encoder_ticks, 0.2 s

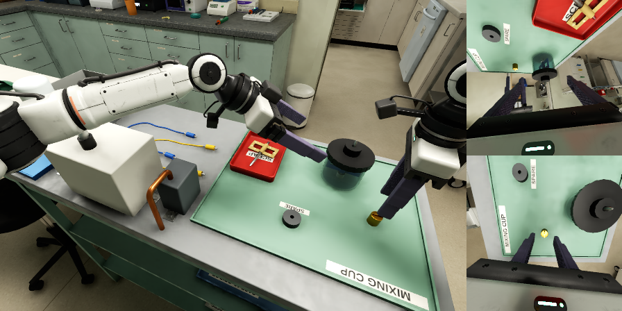R joints 113 47 -116 100 104 -80 160, 472 -250 86, 0 0 -100, 93 -37 0, 50. L joints 82 26 -80 84 104 -44 -28, 569 -85 156, 21 -79 -57, 97 25 0, 120. Torso joints 370. Camera 152 13 464, 72 12 -68, 16 -99 0
3335,2585,732,3187,3230,1143,3864,50,2980,2343,1138,2999,3234,1546,1733,120,370

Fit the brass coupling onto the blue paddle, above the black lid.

3317,2584,721,3189,3216,1167,3868,50,2981,2342,1138,2999,3235,1545,1734,120,369
